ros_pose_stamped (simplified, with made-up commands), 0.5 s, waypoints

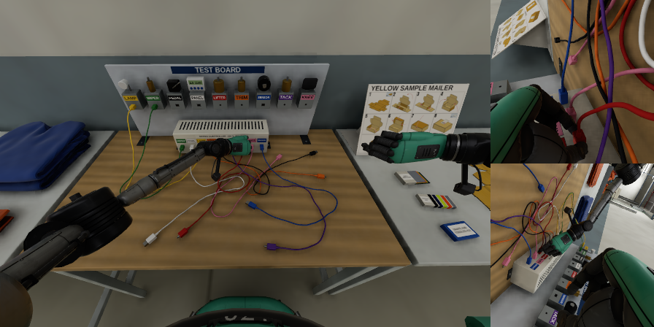R 491 -361 242, 88 29 -37, -34 94 -7, 12, tips 15 28 124, 15 66 125, 7 44 74, -10 40 66, -22 39 60. L 681 13 58, 81 -1 -59, 1 100 1, 3, tips 18 -34 124, 16 -58 125, 7 -45 63, -10 -44 55, -22 -42 51. Base. Head 0 43. Camera 108 0 566, 69 0 -73, 0 -100 0
right_pose: {position: {x: 0.4910, y: -0.3611, z: 0.2417}, orientation: {x: -0.162, y: 0.813, z: 0.067, w: 0.556}}
right_gripper: {position: 0.0115}
right_thumb: {thumb_x: 0.0151, thumb_y: 0.0282, thumb_z: 0.1237}
right_index: {index_x: 0.0150, index_y: 0.0659, index_z: 0.1251}
right_middle: {middle_x: 0.0067, middle_y: 0.0436, middle_z: 0.0739}
right_ring: {ring_x: -0.0098, ring_y: 0.0401, ring_z: 0.0657}
right_little: {little_x: -0.0217, little_y: 0.0390, little_z: 0.0596}
left_pose: {position: {x: 0.6806, y: 0.0129, z: 0.0578}, orientation: {x: 0.007, y: 0.892, z: 0.000, w: 0.451}}
left_gripper: {position: 0.0028}
left_thumb: {thumb_x: 0.0178, thumb_y: -0.0337, thumb_z: 0.1239}
left_index: {index_x: 0.0165, index_y: -0.0578, index_z: 0.1252}
left_middle: {middle_x: 0.0068, middle_y: -0.0452, middle_z: 0.0627}
left_ring: {ring_x: -0.0102, ring_y: -0.0436, ring_z: 0.0552}
left_little: {little_x: -0.0218, little_y: -0.0419, little_z: 0.0505}
base: {forward: 0.0000, left: 0.0000, turn_left: 0.000}
head: {pan: 0.000, tilt: 0.752}

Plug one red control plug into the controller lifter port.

right_pose: {position: {x: 0.4925, y: -0.3608, z: 0.2411}, orientation: {x: -0.162, y: 0.813, z: 0.067, w: 0.555}}
right_gripper: {position: 0.0114}
right_thumb: {thumb_x: 0.0156, thumb_y: 0.0282, thumb_z: 0.1237}
right_index: {index_x: 0.0149, index_y: 0.0657, index_z: 0.1251}
right_middle: {middle_x: 0.0067, middle_y: 0.0437, middle_z: 0.0741}
right_ring: {ring_x: -0.0099, ring_y: 0.0402, ring_z: 0.0656}
right_little: {little_x: -0.0215, little_y: 0.0389, little_z: 0.0596}
left_pose: {position: {x: 0.6853, y: 0.0153, z: 0.0567}, orientation: {x: 0.008, y: 0.891, z: -0.001, w: 0.455}}
left_gripper: {position: 0.0000}
left_thumb: {thumb_x: 0.0207, thumb_y: -0.0673, thumb_z: 0.1080}
left_index: {index_x: 0.0235, index_y: -0.0238, index_z: 0.1063}
left_middle: {middle_x: 0.0068, middle_y: -0.0452, middle_z: 0.0628}
left_ring: {ring_x: -0.0103, ring_y: -0.0437, ring_z: 0.0548}
left_little: {little_x: -0.0213, little_y: -0.0419, little_z: 0.0509}
base: {forward: 0.0002, left: 0.0000, turn_left: 0.000}
